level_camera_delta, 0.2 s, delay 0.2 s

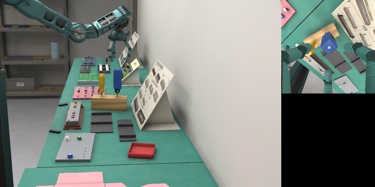R -118 350 2029, 0 100 0, 45 0 -89, 77, tips 0 -47 152, 41 23 152, -41 24 152. Base. Camera 638, 0 26 97, 100 -1 0

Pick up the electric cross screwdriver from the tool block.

R499541500500486500501t500500500i500499500m499500501 B500500500
